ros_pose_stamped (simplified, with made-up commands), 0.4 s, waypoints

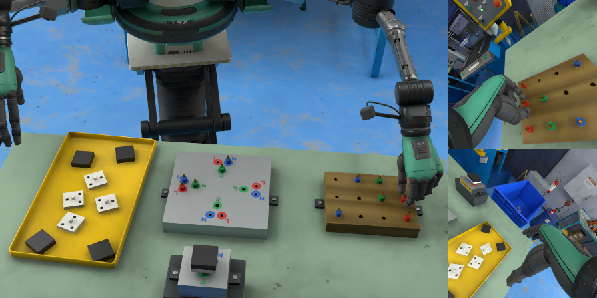R 539 -344 272, 0 0 -100, 100 0 0, 96, tips 15 -12 123, 21 106 124, 4 106 125, -13 107 122, -28 104 102. L 642 429 51, -1 0 -100, -100 0 1, 11, tips 14 -29 124, 15 -65 125, 7 -44 74, -10 -40 66, -21 -39 59. Base. Camera 1456 -86 997, -73 11 -68, 15 99 0
right_pose: {position: {x: 0.5387, y: -0.3439, z: 0.2725}, orientation: {x: -0.707, y: -0.707, z: 0.000, w: 0.000}}
right_gripper: {position: 0.0960}
right_thumb: {thumb_x: 0.0150, thumb_y: -0.0120, thumb_z: 0.1231}
right_index: {index_x: 0.0211, index_y: 0.1056, index_z: 0.1242}
right_middle: {middle_x: 0.0040, middle_y: 0.1063, middle_z: 0.1253}
right_ring: {ring_x: -0.0125, ring_y: 0.1067, ring_z: 0.1216}
right_little: {little_x: -0.0281, little_y: 0.1044, little_z: 0.1022}
left_pose: {position: {x: 0.6422, y: 0.4292, z: 0.0509}, orientation: {x: 0.707, y: -0.707, z: -0.002, w: 0.005}}
left_gripper: {position: 0.0110}
left_thumb: {thumb_x: 0.0145, thumb_y: -0.0285, thumb_z: 0.1240}
left_index: {index_x: 0.0152, index_y: -0.0653, index_z: 0.1255}
left_middle: {middle_x: 0.0066, middle_y: -0.0437, middle_z: 0.0743}
left_ring: {ring_x: -0.0098, ring_y: -0.0405, ring_z: 0.0657}
left_little: {little_x: -0.0210, little_y: -0.0390, little_z: 0.0594}
base: {forward: 0.0000, left: 0.0000, turn_left: 0.000}

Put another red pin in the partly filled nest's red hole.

right_pose: {position: {x: 0.5388, y: -0.3439, z: 0.2724}, orientation: {x: -0.707, y: -0.707, z: 0.000, w: 0.000}}
left_pose: {position: {x: 0.6423, y: 0.4294, z: 0.0477}, orientation: {x: 0.708, y: -0.707, z: -0.002, w: 0.004}}
left_gripper: {position: 0.0109}
left_thumb: {thumb_x: 0.0146, thumb_y: -0.0287, thumb_z: 0.1240}
left_index: {index_x: 0.0146, index_y: -0.0643, index_z: 0.1254}
left_middle: {middle_x: 0.0066, middle_y: -0.0435, middle_z: 0.0741}
left_ring: {ring_x: -0.0099, ring_y: -0.0405, ring_z: 0.0655}
left_little: {little_x: -0.0211, little_y: -0.0391, little_z: 0.0588}
base: {forward: 0.0001, left: 0.0000, turn_left: 0.000}
